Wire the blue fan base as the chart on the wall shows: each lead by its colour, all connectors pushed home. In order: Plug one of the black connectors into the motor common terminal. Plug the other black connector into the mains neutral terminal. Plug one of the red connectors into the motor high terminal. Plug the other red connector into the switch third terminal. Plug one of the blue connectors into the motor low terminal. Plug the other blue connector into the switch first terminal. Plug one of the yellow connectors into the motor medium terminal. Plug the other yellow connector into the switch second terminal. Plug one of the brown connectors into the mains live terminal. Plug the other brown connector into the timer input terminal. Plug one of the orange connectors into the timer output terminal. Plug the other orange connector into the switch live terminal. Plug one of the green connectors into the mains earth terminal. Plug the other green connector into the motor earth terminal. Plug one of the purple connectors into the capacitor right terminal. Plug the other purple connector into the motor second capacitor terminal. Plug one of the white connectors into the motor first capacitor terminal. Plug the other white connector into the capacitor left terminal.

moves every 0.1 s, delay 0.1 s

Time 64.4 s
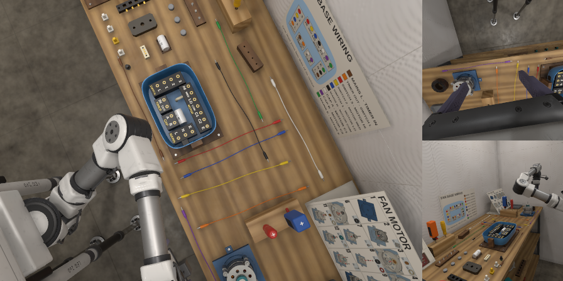C585 R476707184500600501450499587110e450677265

hold
R500498500
R500491500e500491500
R500482500e500482500
R500475500e500475500
R500472500e500474499
R500472500e500474499
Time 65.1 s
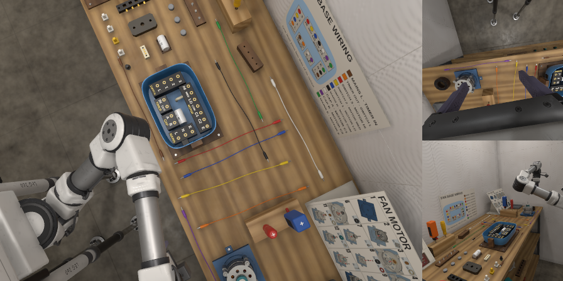C585 R476701184501600501450499587110e450671265

R500475500e500476499
R500478500e500478500
R500481500e500479501
R500487500e500483502
hold
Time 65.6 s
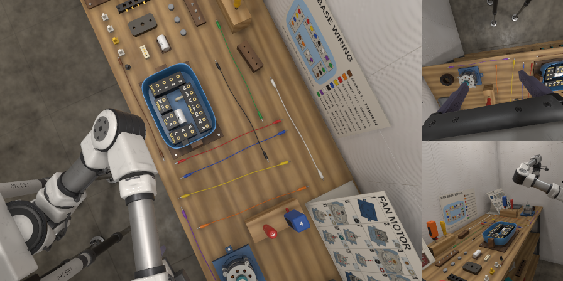C585 R476688184500600501450499587110e450659265

hold
hold
hold
hold
B500499501
B500495504
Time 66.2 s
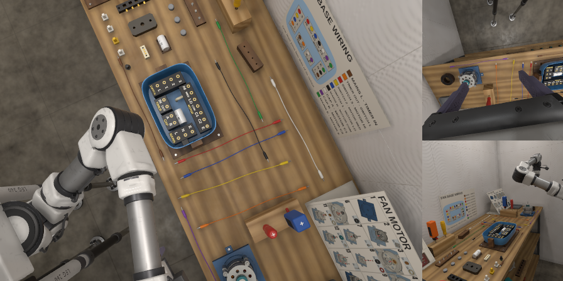C585 R476687184500600501450499587110e450657265

B501490509
B502484515
B502478520
B503472525
B503468530
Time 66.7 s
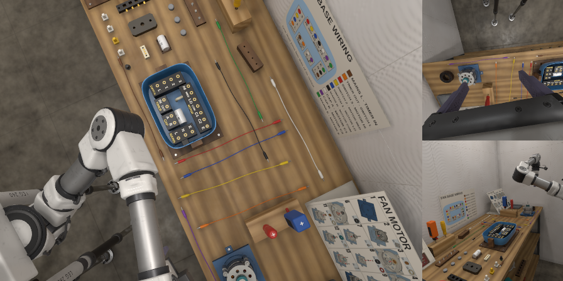C585 R480687185500600501446500584110e450657264

B504464533
B504460536
B505457539
B505456541
B506455542
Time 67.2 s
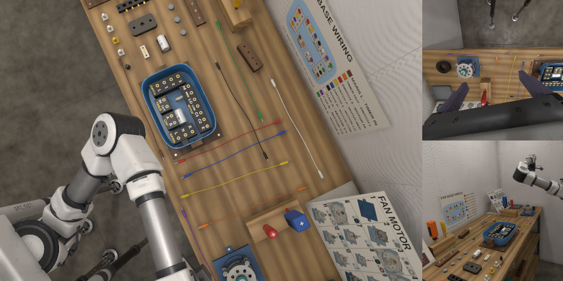C585 R489687186500600501437500578110e451657263

B506455542
B505455541
B505456540
B505458538
B504462535
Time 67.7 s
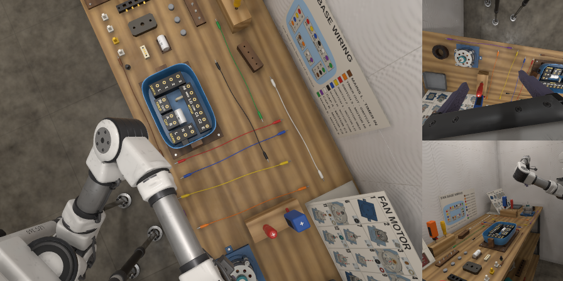C585 R501687190500600501427499568110e452657260

B503466532
B503470528
B503474524
B502479518
B501485513
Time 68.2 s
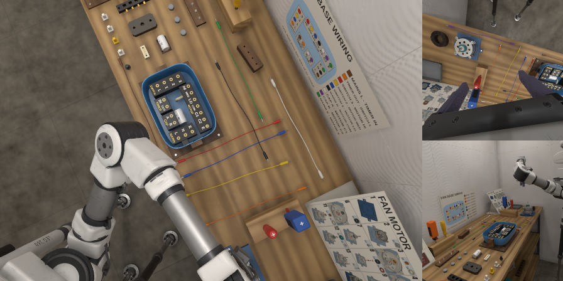C585 R510687195500600501419499559110e454657259

B501492508
hold
hold
hold
hold
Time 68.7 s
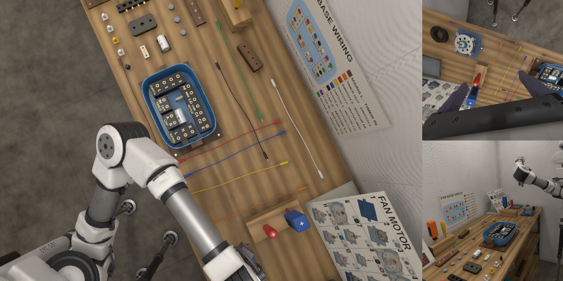C585 R511687196500600501418499558110e454656259

hold
hold
hold
R500500499
R500501497498500500500
R500501494496499500500e499501501
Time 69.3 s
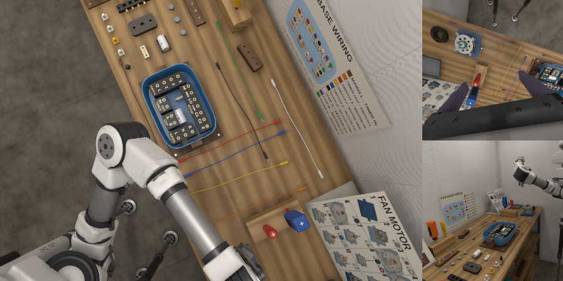C585 R511687196500600501418500558110e454656259

R501502490494499499500e497499501
R501502486493499499500e496497500
R501502482490498499500e496499501
R501502479488497500500e495500502
R502501475485496499500e495500502
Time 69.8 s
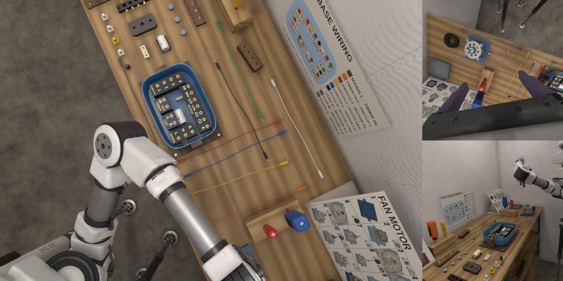C585 R512688188501599486417509554110e452656259

R503499472483496499500e494500502
R503496469481495499500e492500503
R504493467479493500500e492500503
R505490465477491500500e492500503
R507486465476490501500e491501504
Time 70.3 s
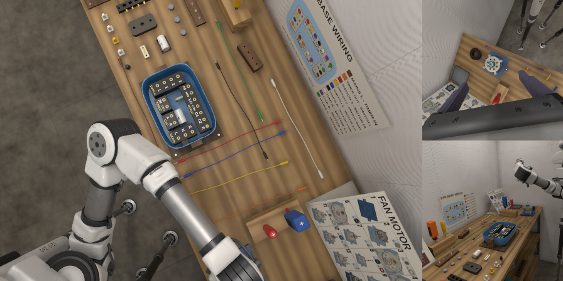C585 R513687174505591458412524542110e449656260

R510481466474488501500e490500503
R513476468472486501500e489501503
R516472471471484502500e489501504
R520469476470482503500e489501504
R525465483469480503500e488501504
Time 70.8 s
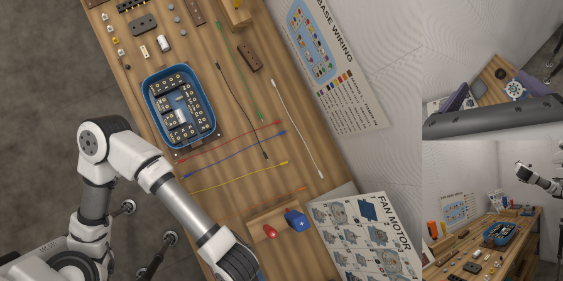C585 R520674157519560422406533501110e443656262

R530463492469478504500e487500503
R533462501469476505500e487500503
R538463511469474506500e487500503
R541467523468472506500e486501503
R542471535469470507500
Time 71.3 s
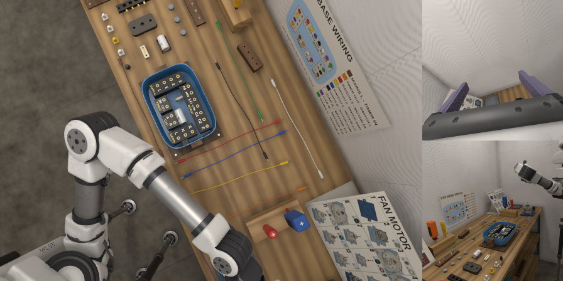C585 R536658157548522415412515454110e438655263

R542478546470468507500
R540485556471466508500
R536494566472465508500e486500502
R531502575473464509500e486500502
R523512581475464510500e487501502
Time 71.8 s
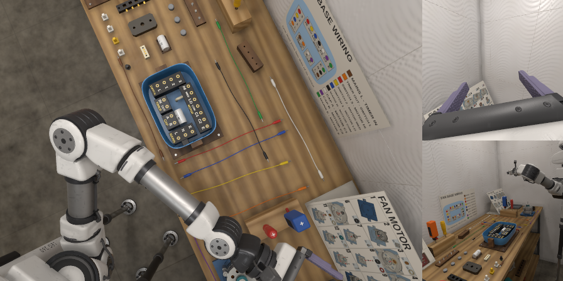C585 R555650184587496452453471417110e431655264

R514521585477463510500e486499501
R507533593479461512500e488500501
R508558614482456518500e496503502
R507584639485452525500e506508503
R495590642488452527500e513510503
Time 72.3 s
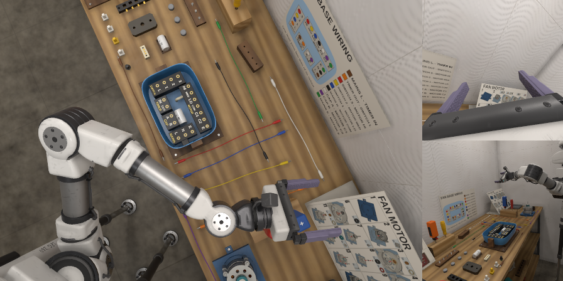C585 R561668233597512519522438425110e425656265

R477573622490455524500e512510503
R462554596493459520500e510508503
R454544577494462519500e510507502
R450540564495465519500e510506502
R448536552495468519500e509506502
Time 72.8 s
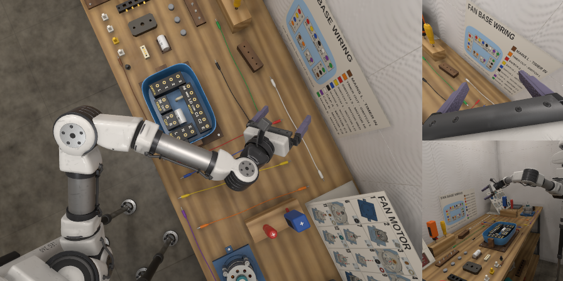C585 R546700286551548571583450474110e429661267

R447531541495471518500e508506502
R449526531495474517500e508506501
R452522524496477517500e507506501
R456518517496479516500
R460513512496482514500
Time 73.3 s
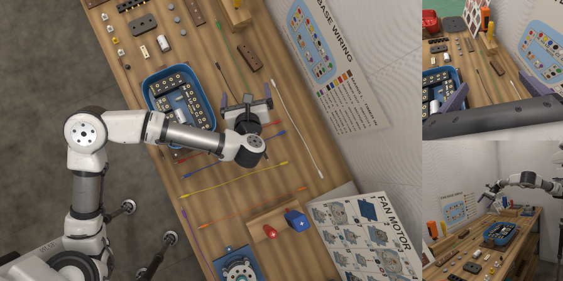C585 R520713303498562579595477520110e433664268

R466510507496484512500
R471507505497487511500
R477506502498490509500
R482504501498492507500
R488502501499494504500
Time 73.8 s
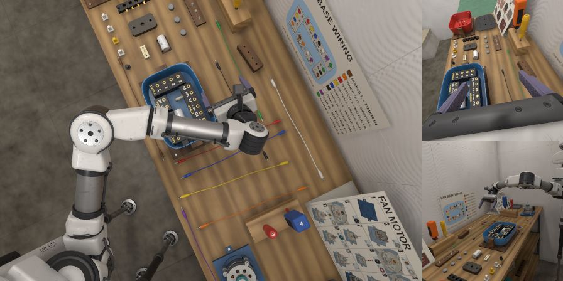C585 R505717306469563571590497543110e435665268

R493500501499497503500
hold
R500500500500500500500
hold
hold
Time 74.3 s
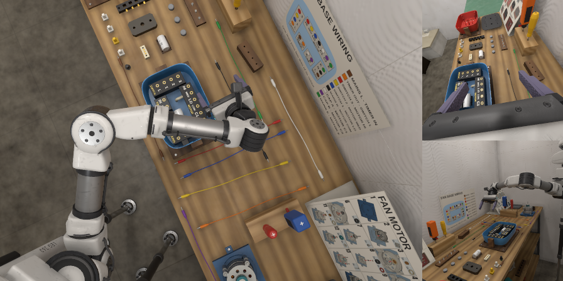C585 R502718306464562569589500546110e435666268

R500501500500500500460
R500505504500500500460
R501510509500500500460
R502520518
R503529525500500500460
R503537530500500500460
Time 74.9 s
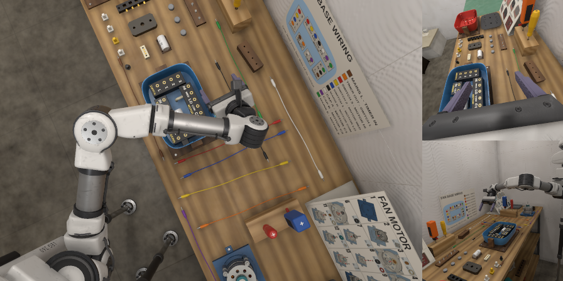C585 R503723311464562569589500546080e437671269

R504539532500500500460
R504540533501500500464
R504540533e512523502
R504540532
R503539531500501500500
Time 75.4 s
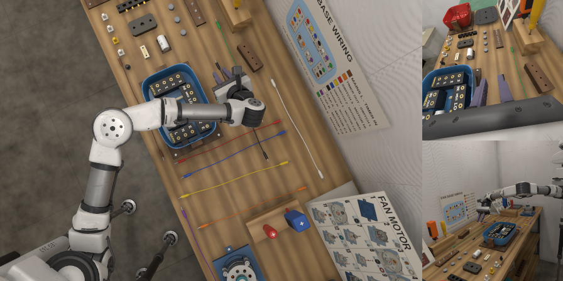C585 R504741326463562569588500547022e441681271

R502537527
R500533522
R499525514
R498517507
R499508503
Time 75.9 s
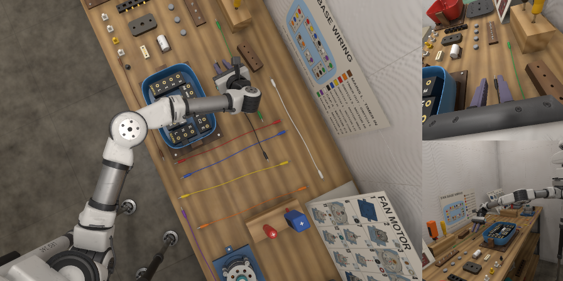C585 R505758338464562569589500546022e446693271

hold
R500500500
hold
hold
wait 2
R500507501
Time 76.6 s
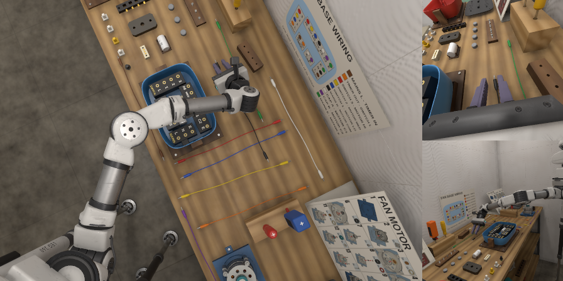C585 R505760339464562569589500546022e446694271

R499514503499500500500
R499518503
R499515503
R499513502499500499500
R499510503
